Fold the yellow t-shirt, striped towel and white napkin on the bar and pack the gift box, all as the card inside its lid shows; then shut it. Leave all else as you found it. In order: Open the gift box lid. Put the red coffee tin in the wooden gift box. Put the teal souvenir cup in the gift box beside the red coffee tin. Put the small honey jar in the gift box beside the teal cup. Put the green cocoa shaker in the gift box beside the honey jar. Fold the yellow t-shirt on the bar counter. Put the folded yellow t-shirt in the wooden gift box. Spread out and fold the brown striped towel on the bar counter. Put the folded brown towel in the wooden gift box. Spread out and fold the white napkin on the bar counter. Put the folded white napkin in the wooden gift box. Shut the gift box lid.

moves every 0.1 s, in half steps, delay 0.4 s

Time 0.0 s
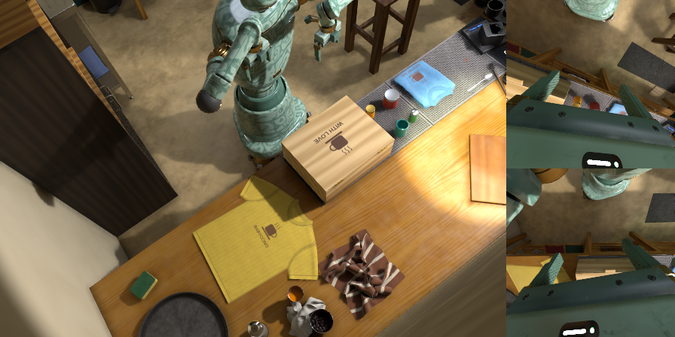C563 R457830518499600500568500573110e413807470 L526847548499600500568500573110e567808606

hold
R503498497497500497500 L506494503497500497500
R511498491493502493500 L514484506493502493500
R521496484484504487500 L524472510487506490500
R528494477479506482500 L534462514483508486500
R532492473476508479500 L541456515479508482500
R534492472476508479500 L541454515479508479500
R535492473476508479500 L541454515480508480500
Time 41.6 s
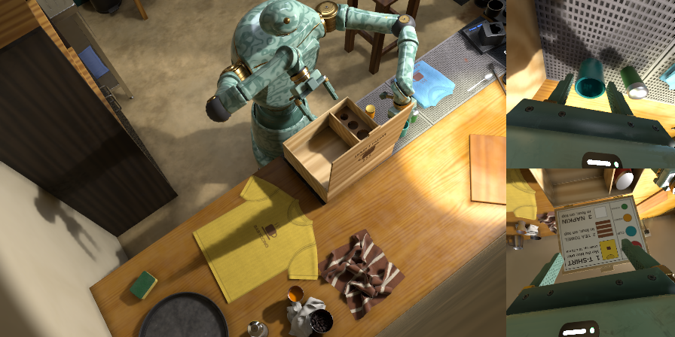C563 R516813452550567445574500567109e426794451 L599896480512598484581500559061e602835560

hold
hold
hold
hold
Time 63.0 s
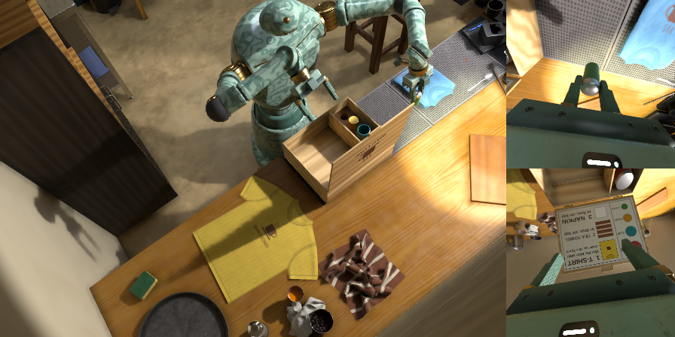C563 R516813452550567445574500567109e426794451 L608863494512598483581500559031e603818575

L405498502e491492469
L405500502e487498462
L405500502e486496458
L408500502e483494455
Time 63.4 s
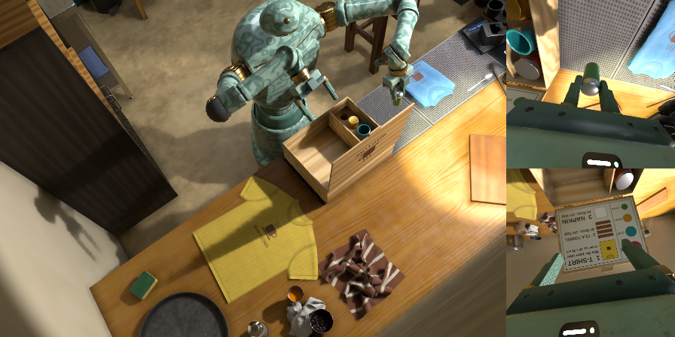C563 R516813452550567445574500567109e426794451 L589861494513598483581499559031e602816572

L407500503e479492451
L407500503e474488449
L405500502e469488444
L411504502e469496444
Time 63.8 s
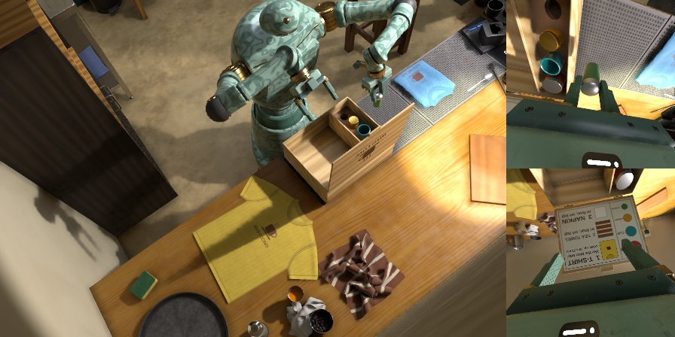C563 R516812452550567445574500567109e426794451 L570861494513598483581499559031e600815564

L432534503
L462560502
L484564501
L496552501
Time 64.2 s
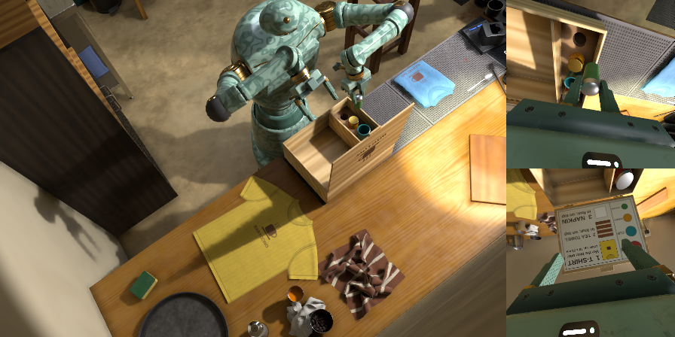C563 R516812452550567445574500567109e426794451 L550861494513598483581499559031e594812553

L500528500
L500508500
hold
L499498501
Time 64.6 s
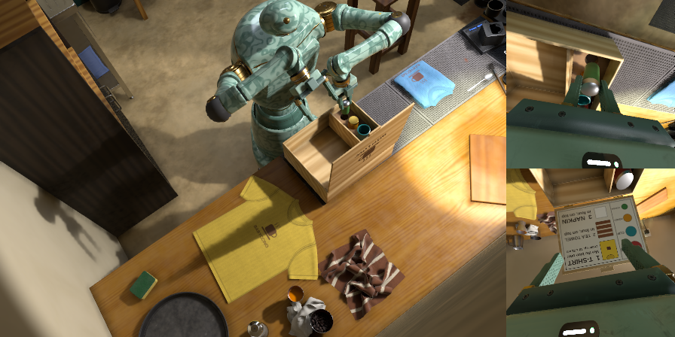C563 R516813452550567445574500567109e426794451 L541871494513598483581500559031e592817546

hold
L499504501
L497508500
L497510500
L497510500501500501500
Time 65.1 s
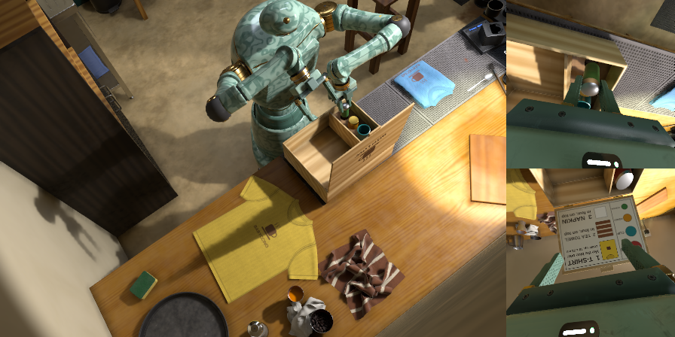C563 R516813452550567445574500567109e426794451 L540875494513598483581500559031e592820545

L499512501
L499512501
L499510501
L499510501
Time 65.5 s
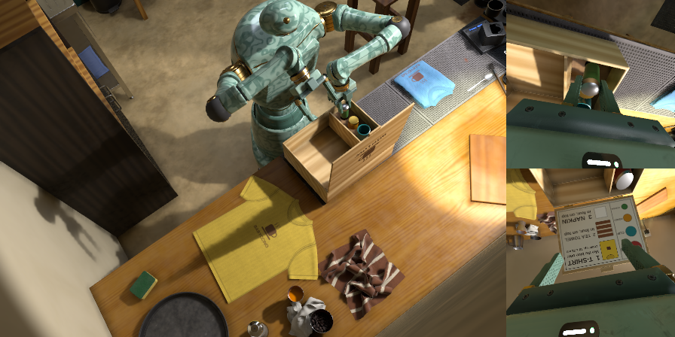C563 R516813452550567445574500567109e426794451 L540877494513598483581500559031e592820545

L499510501
L499510501
L499512501
L499512501
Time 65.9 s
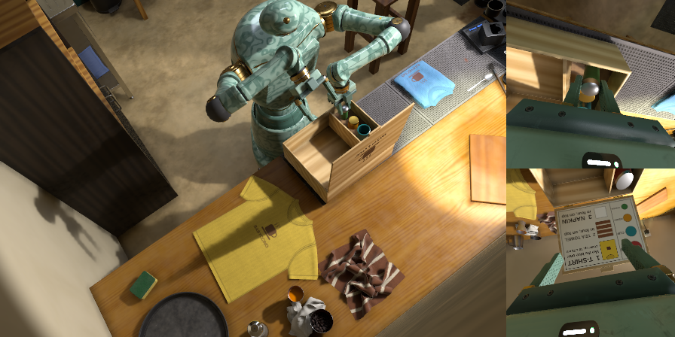C563 R516813452550567445574500567109e426794451 L540879494512598484581500559031e592822544

L499510501
L500510503
L500510503
L499510501
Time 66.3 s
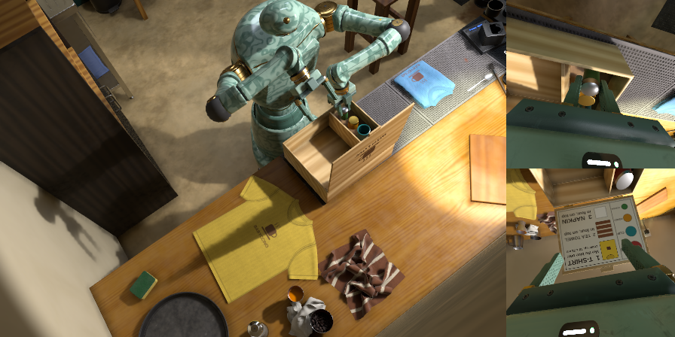C563 R516813452550567445574500567109e426794451 L540882494512598483581500559031e592824544

L499510501
L500512500
L499498501
L499498501
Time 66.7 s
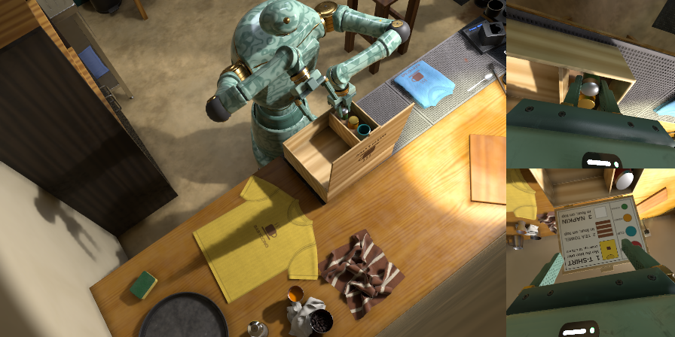C563 R516813452550567445574500567109e426794451 L540884494512598483581500559031e592825544

hold
hold
hold
hold
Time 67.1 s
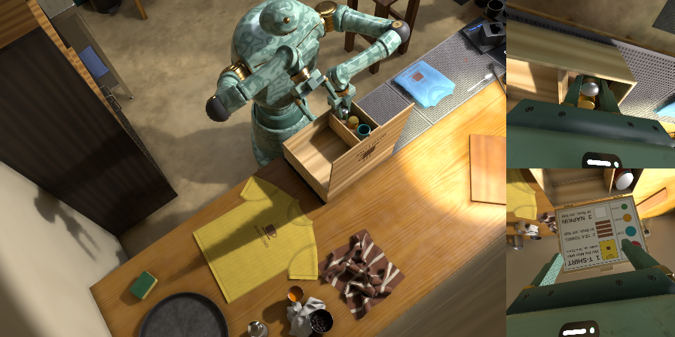C563 R516813452550567445574500567109e426794451 L540885494512598483581500559031e592825544

L500498500500500500511
hold
hold
hold
